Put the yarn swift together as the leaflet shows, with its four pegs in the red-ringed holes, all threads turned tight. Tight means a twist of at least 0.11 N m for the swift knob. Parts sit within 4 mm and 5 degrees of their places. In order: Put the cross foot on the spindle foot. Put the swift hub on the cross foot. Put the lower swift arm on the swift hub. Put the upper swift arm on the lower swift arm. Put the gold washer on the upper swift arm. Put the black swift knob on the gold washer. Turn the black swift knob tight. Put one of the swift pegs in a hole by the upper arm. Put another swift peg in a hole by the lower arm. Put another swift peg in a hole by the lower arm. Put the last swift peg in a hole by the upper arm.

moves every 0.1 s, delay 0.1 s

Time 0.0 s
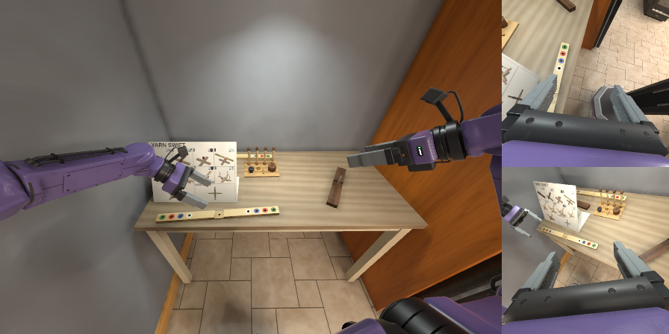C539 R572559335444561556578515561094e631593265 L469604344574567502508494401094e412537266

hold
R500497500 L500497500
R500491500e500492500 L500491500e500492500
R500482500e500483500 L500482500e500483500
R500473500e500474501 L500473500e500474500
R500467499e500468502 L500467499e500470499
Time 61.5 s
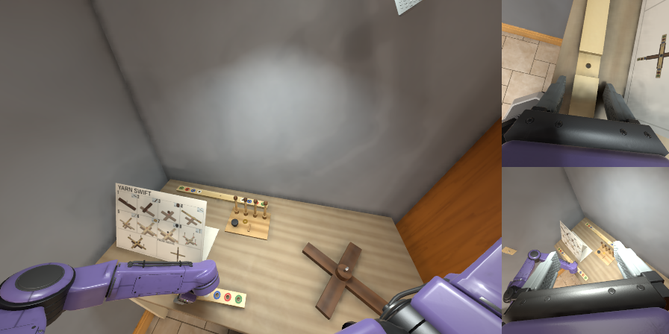C539 R545489321439561550572515568094e611533284 L440687300445583509516500599066e404594272

L500500500500500500460
L500500500500500500460
L500498500
L500487500
L500476500
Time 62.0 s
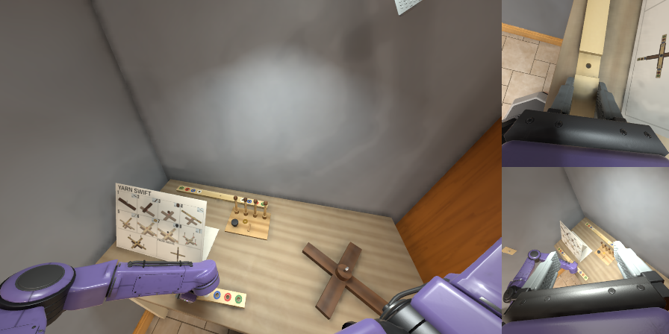C539 R545489321439561550572515568094e611533284 L440687300445583508516500599040e404594272

L500468500
L500468499
L500477500
hold
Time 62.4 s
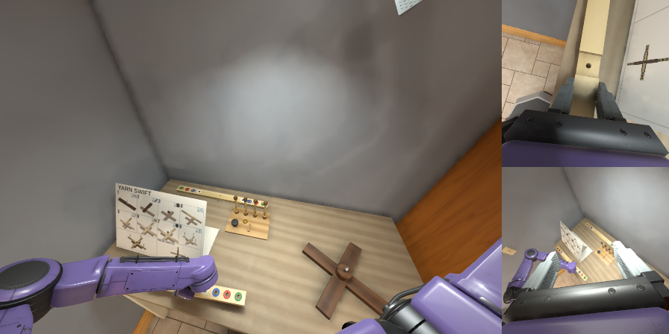C539 R545489321439561550572515568094e611533284 L440677300446583509516500599040e402589272

hold
hold
hold
L500483500
L501466500
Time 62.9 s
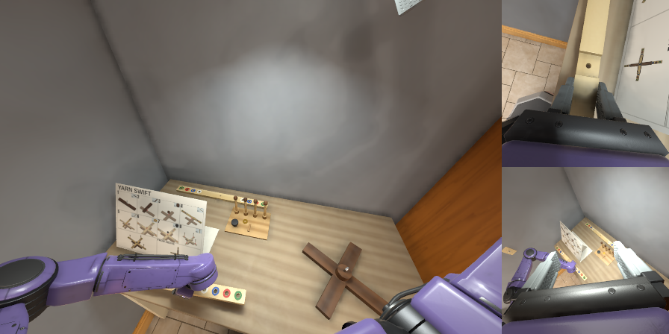C539 R545489321439561550572515568094e611533284 L440675300445583508515500599040e402587272

L501446500500501501500
L501436499500502501500
L501429498
L501426498500502501500
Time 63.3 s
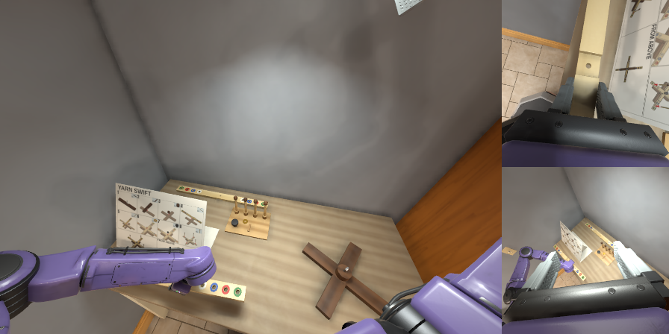C539 R545489321439561550572515568094e611533284 L440662300445583509517500599040e399578271

L502426498500502501500
L503426497500503501500
L504426496500505501500
L506426494500508500500
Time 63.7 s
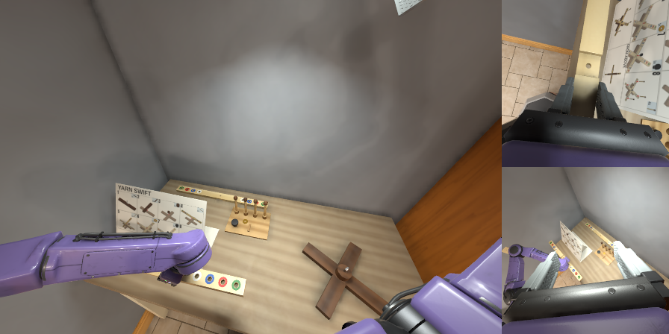C539 R545489321439561550572515568094e611533284 L441638300446583511519500598040e397563267

L509428492500512500500
L512432491500515501500
L512442490500515501500
L510454491500513501500
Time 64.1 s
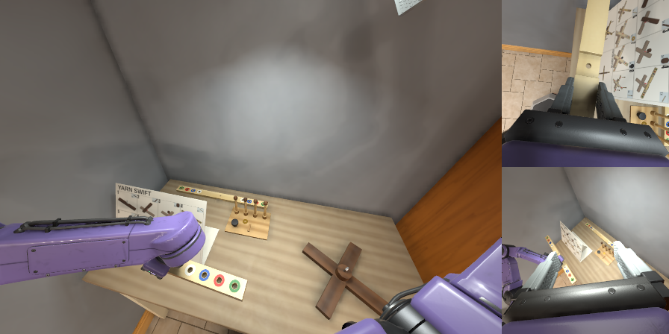C539 R545489321439561550572515568094e611533284 L444614298448584518531499595040e395549260

L506471494500508501500
L503485497
hold
hold
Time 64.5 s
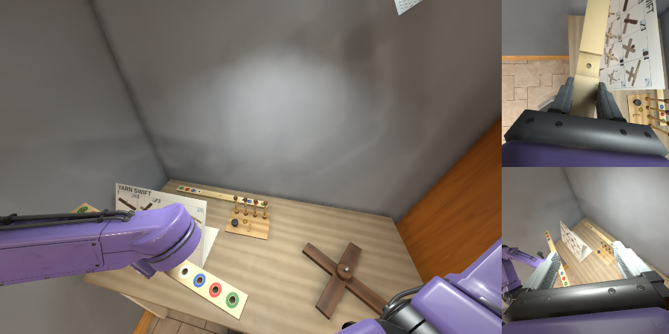C539 R545489321439561550572515568094e611533284 L446602295450583524542500591040e396542256

hold
hold
B500500498
B500500492
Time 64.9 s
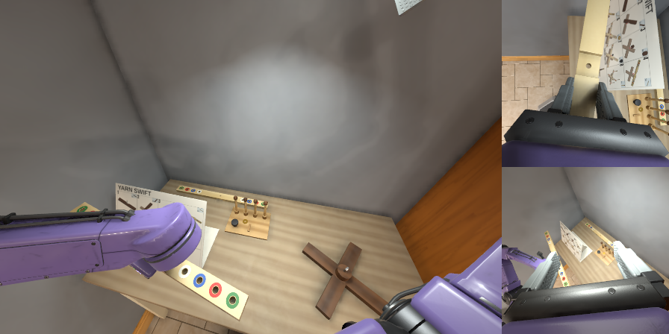C539 R546489321439561550572515568094e611533284 L446602295450583524542500591040e396542256

B500500482
B500500471
R503500499 L502499500 B500500461
B500500453
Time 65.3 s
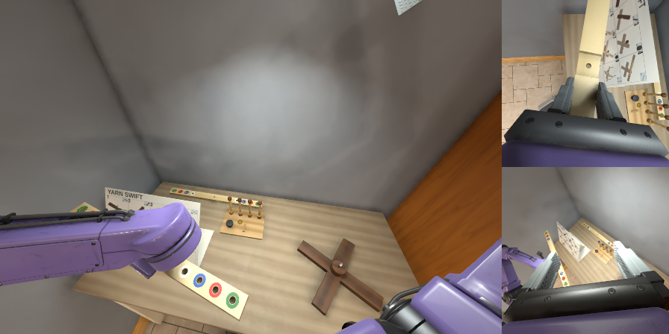C539 R545489321439562550572515568094e610532285 L446602295450583524542500591040e396542254

B500500445
L501499500 B500500438
B500500431
B500500425
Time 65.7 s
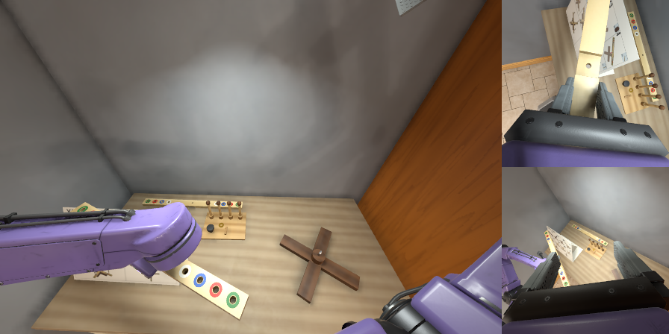C539 R546489321439561550572515568094e609533286 L447602296450583523542500591040e395542253

L501499500 B500500421
R502500499 B500500417
B500500415
B500500413
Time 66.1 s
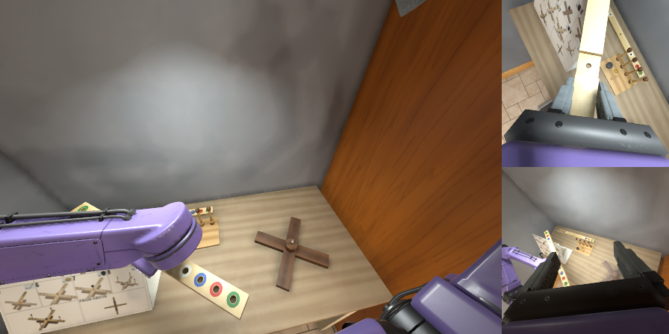C539 R546489321439561550572515568094e609533287 L447602296450583523542500591040e395542252

B500500414
L500499499500501500500 B500500414
B500500417
B500500420
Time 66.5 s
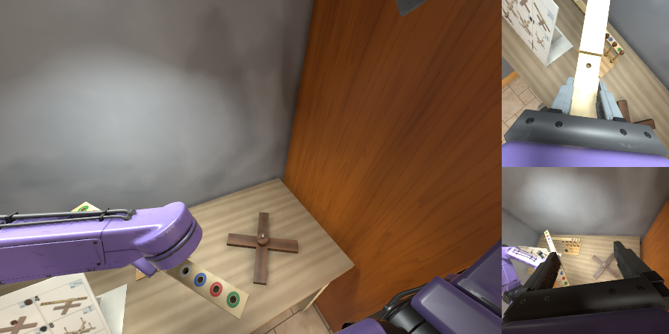C539 R546489321439561550572515568094e609533287 L447602296450583524542500591040e395542252

B500500425
B500500430
B500500436
B500500444
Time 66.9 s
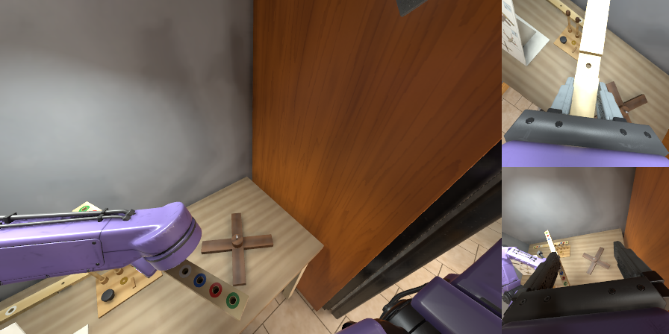C539 R546489321439561550572515568094e609533286 L447602296450583524543500590040e395542253

B500500452
R498499500 B500500461
L499499499 B500500471
B500500481
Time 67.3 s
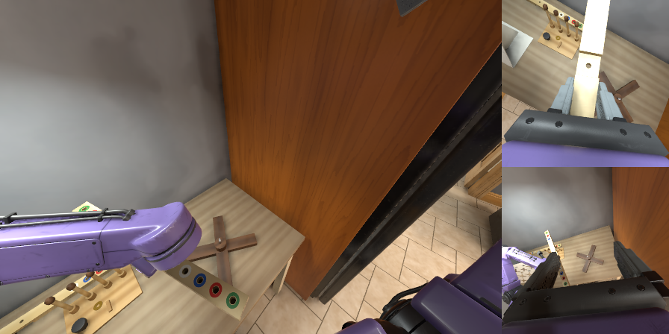C539 R546489321439561550572515568094e610533285 L447602296450583524543500590040e395542255

B500500490
R498500500 L498499499500499501500
hold
hold
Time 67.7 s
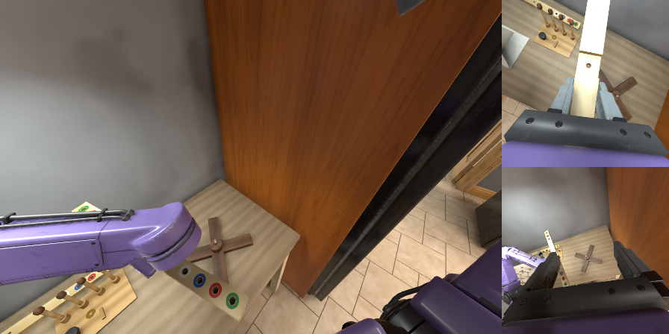C539 R546489321439561550572515568094e611532284 L446602295450583523542500591040e396542256

hold
hold
L503511506500505500500
L505525513500511500500
L508540521500517500500
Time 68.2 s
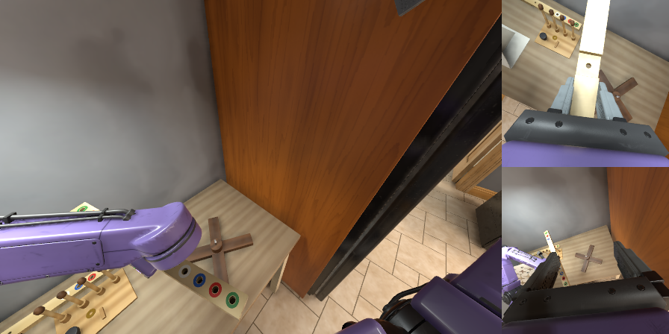C539 R545489321439561550572515568094e611532284 L446603296450583524543500590040e396542256

L510548526500521500500
L512553529500523500500
L513556529500524500500
L513556529501524499500
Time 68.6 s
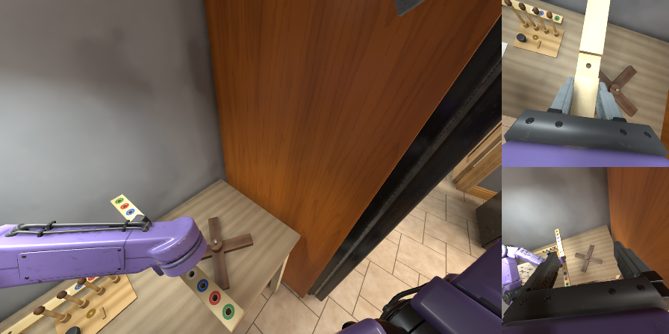C539 R545489321439562550572515568094e611532284 L449617304456583533561501579040e396550261

L514556528501524499500
L513556528501524499500
L513556528500524500500
L513555527500524500500
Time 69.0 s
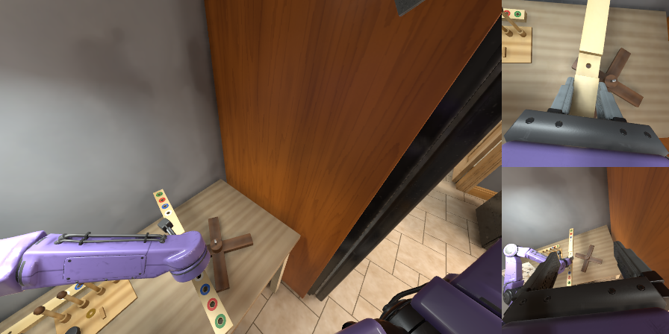C539 R545489321439561550572515568094e611532284 L453636313467583544580500559040e396561266

L513552526500523500500
L511545522500519499500
L509535517501515499500
L505521511501509500500
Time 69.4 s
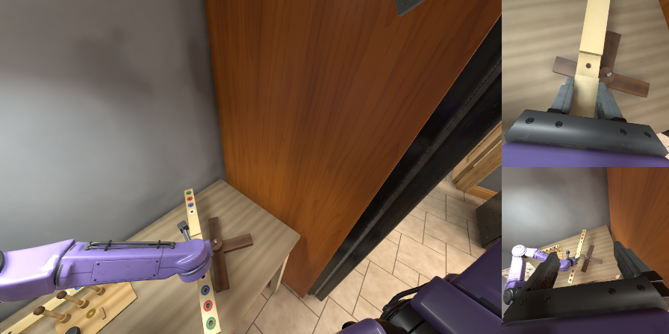C539 R545489321439562550572515568094e611532284 L457653322480584550593501536040e397571269

L503510505501505500500
hold
hold
hold
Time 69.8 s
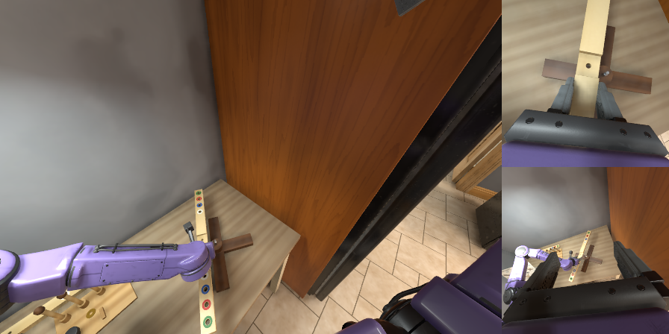C539 R545489321439561550572515568094e611532284 L459659325484584552596500528040e397575269

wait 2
L510501503
L519502507
L526504509
L526505510
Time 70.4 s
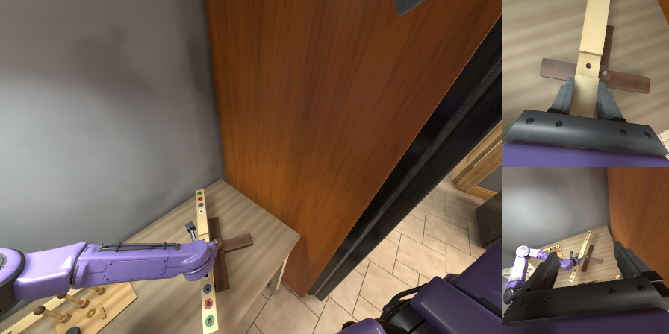C539 R545489321439561550572515568094e611532284 L461660326484584552596500529040e400576271

L522507508501501499500
L516508505
L508509502
L503509500
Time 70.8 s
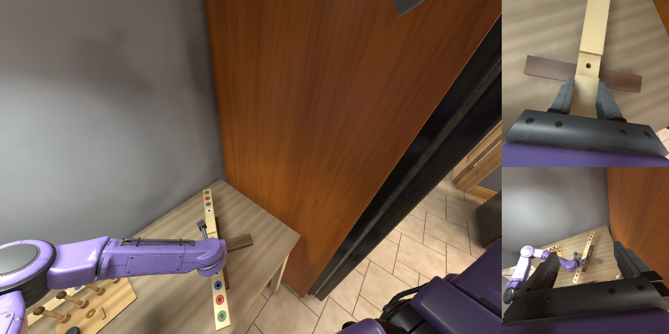C539 R545489321439561550572515568094e610532283 L468662328485584552596500528040e405578275

L501511500
L500512500
L500514500
L500515499
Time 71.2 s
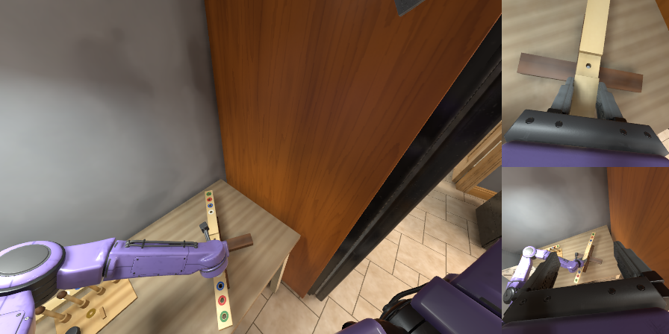C539 R545489321439561550572515568094e611532284 L470666329485584552596499528040e407581276

L500512499
hold
hold
hold
